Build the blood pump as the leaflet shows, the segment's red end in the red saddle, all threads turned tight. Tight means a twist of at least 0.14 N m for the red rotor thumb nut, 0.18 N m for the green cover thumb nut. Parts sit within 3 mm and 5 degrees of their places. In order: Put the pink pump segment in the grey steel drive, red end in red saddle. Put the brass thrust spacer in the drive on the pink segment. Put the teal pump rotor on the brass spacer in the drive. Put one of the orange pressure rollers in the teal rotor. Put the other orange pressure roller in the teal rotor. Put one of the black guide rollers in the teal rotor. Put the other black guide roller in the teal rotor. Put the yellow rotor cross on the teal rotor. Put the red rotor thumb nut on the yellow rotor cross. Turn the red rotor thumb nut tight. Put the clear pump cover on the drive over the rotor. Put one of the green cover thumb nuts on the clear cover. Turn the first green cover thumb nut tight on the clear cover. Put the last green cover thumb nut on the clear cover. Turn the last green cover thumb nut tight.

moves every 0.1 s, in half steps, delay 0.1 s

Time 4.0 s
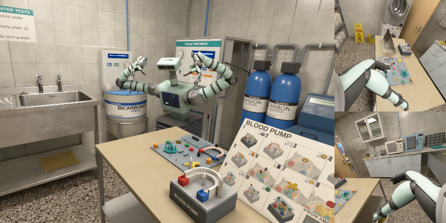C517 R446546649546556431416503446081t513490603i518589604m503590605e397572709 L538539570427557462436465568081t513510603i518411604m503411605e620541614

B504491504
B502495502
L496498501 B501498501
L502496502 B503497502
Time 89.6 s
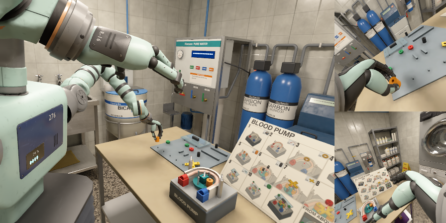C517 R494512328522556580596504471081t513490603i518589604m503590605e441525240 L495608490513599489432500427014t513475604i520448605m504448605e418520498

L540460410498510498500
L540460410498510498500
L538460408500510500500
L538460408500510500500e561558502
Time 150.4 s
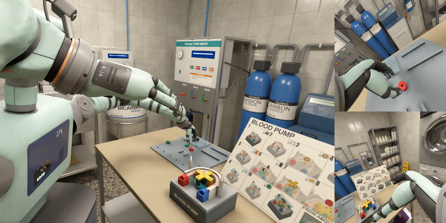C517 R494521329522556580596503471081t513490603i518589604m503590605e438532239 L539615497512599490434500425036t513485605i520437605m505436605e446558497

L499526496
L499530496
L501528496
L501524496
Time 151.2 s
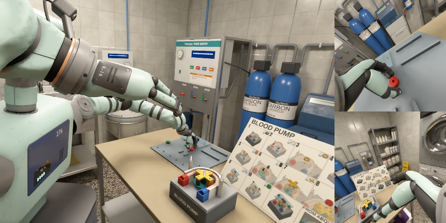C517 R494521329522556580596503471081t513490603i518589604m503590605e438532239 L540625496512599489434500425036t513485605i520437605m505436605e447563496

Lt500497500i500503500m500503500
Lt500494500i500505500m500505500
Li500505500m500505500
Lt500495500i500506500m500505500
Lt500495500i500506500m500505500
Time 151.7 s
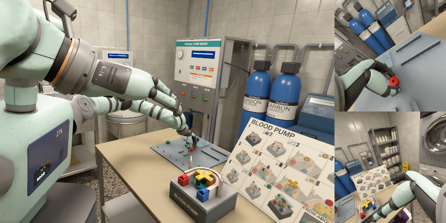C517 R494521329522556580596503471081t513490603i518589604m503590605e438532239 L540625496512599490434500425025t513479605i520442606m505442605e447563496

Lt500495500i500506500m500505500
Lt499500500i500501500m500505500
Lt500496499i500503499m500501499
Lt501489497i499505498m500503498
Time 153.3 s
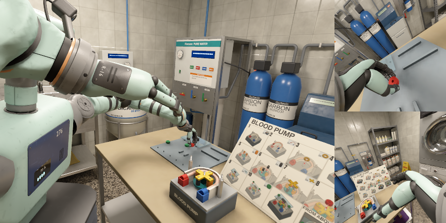C517 R494521329522556580596503471081t513490603i518589604m503590605e438532239 L540614492512599490434501425018t513476604i520446605m505445605e447558497

L497446414500506500500
L495450406500506500500
L495450404500508500500
L495450404498508500500
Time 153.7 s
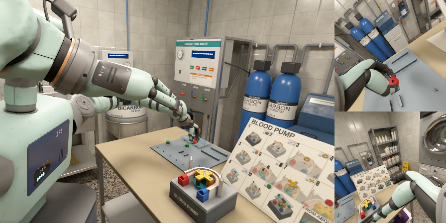C517 R494521328522556580596504471081t513490603i518589604m503590605e438532239 L539603472512599490430501429018t513476604i520446605m505445605e451556495

L497450406500506500500
L497450406500506500500
L495450404500508500500e547488472
L495452404500508500500
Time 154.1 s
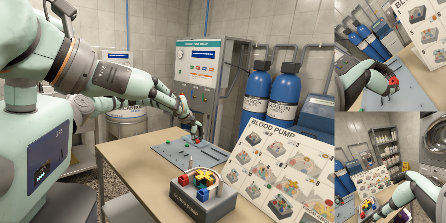C517 R494521329522556580596503471081t513490603i518589604m503590605e438532239 L539592451512599490426502433018t513476604i520447605m505445605e460554490

L495456402500506500500
L495464400500506500500
L496472398498508500500
L496480398498508500500
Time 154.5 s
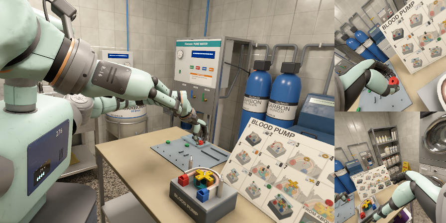C517 R494521328522556580596503471081t513490603i518589604m503590605e437532239 L538585429511599489423502436018t513476604i520447605m505445605e473552480

L494488396500508500500
L494496396500508500500
L495502402500508500500
L496514424500506500500t503484495i498508498
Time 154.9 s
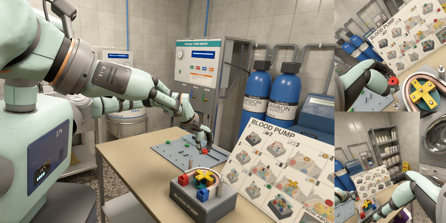C517 R494521328522556580596504471081t513490603i518589604m503590605e437532239 L538584406510599489419502441018t513476604i520447605m505445605e484550465

L497528448500504498500
L497534474
L497532494
L496518503
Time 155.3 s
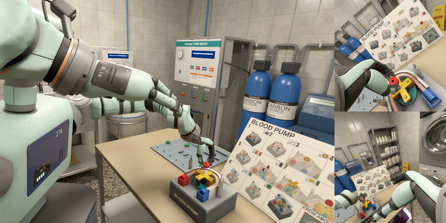C517 R494521328522556580596504471081t513490603i518589604m503590605e437532239 L538592398511599489418503442018t514476604i520446605m505446605e487553459

L496504503
hold
hold
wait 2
L499498504t500484495
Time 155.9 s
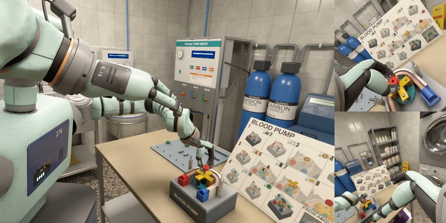C517 R494521328522556580596504471081t513490603i518589604m503590605e437532239 L538592398511599489418502443018t514476604i520446605m505446605e487554460

hold
hold
hold
hold
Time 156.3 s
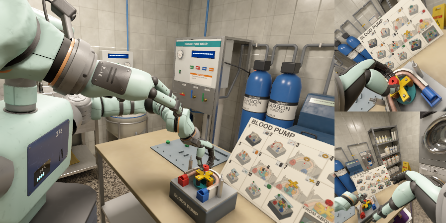C517 R494521328522556580596504471081t513490603i518589604m503590605e437532239 L538593399511599489418502443018t513476604i520446605m505445605e487554460

L498502502
L498504502e500516500
L496506503
L496506501
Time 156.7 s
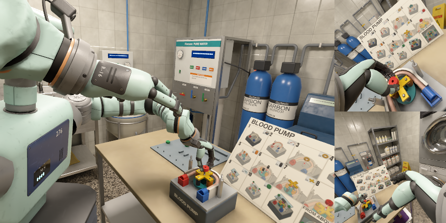C517 R494521328522556580596504471081t513490603i518589604m503590605e437532239 L538594399511599489418503443018t513476604i520446605m505445605e487556460

L498506500
L498506502
L498506502
L498504500
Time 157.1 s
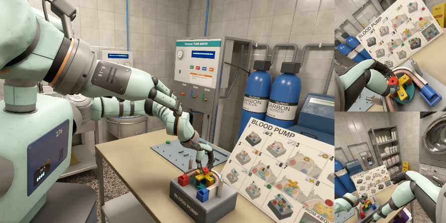C517 R494521328522556580596504471081t513490603i518589604m503590605e437532239 L538596399511599489418502443018t513476604i520446605m505446605e487557460

hold
hold
L498498502500516500500
L498498502500532500500
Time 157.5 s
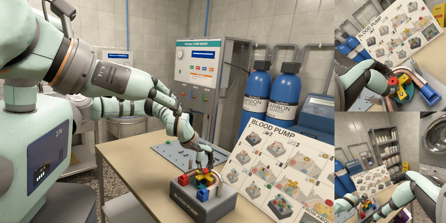C517 R494521328522556580596504471081t513490603i518589604m503590605e437532239 L538596399510599489416502447018t513476604i519446605m505445605e486558461

L498498502500536500500
L498498502500536500500
L498496502500536500500
L498496500500534500500t500488496i499506498m500506497
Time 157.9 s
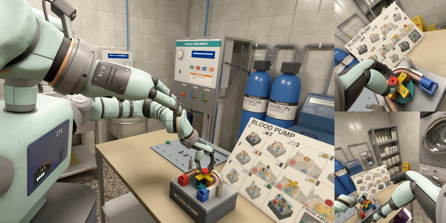C517 R494521328522556580596504471081t513490603i518589604m503590605e437532239 L538596399506599487404502472018t513476604i519446605m505446605e483562467

L498498502498520498500t500496499i500502499m500502499
L498498500498506498500t500501500i500499500m500499500
Lt500501500m500498500
L498496500t500501500i500498500m500498500
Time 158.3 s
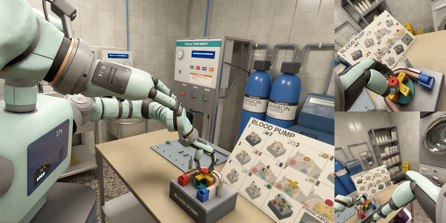C517 R494521328522556580596503471081t513490603i518589604m503590605e437532239 L538596399506599486402503481022t513478604i520444605m505444605e481564468

Lt500502500i500498500m500498500
Lt500505500i500494500m500495500
hold
hold
hold
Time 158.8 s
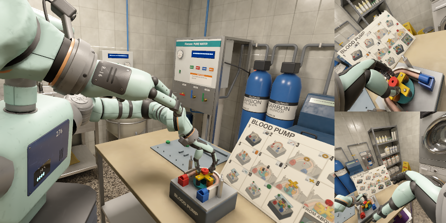C517 R494521328522556580596504471081t513490603i518589604m503590605e437532239 L538596399506599486402503480031t513483604i520439605m505439605e481564468

L499498504
L509498521502492502500
L521498536507482505500
L534498530507478505500
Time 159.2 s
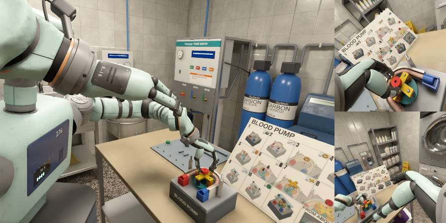C517 R494521328522556580596503471081t513490603i518589604m503590605e437532239 L540596403504599488403501474035t513486605i520438605m505439605e481563469

L540498515506478503500t500497500m501500500
L537498487506478503500t501494500
L524498465506478503500t503494500
L496496454508478503500t506496500
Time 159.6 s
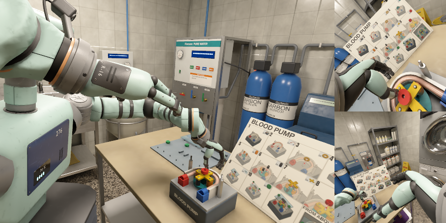C517 R494521329522556580596504471081t513490603i518589604m503590605e438532239 L548596402502600493409499459029t509480604i520438605m506439605e487560459

L468496460508478503500t506500500
L454496490506478503500t503503500
L456496520506480503500t500503500
L473498538504488501500t498503500
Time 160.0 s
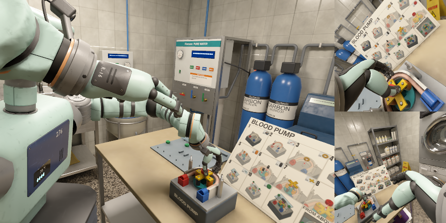C517 R494521328522556580596503471081t513490603i518589604m503590605e437532239 L540596399501600499417500444030t517481604i520438605m506439605e489555455

L492498545
L517498540t494498500
L538498527500500502500t495494500
L542498496t499492500
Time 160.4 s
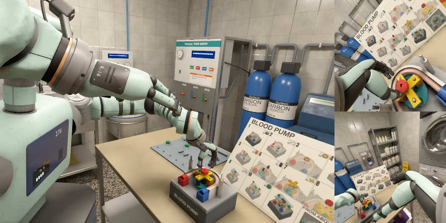C517 R493521328522556580596503471081t513490603i518589604m503590605e438532239 L543596406500600500418500443037t509488605i520438605m506439605e488556459

L534498465t502492500
L504498451t505497500
L474498455t505500500e509502477
L457496483t504503500e499500504
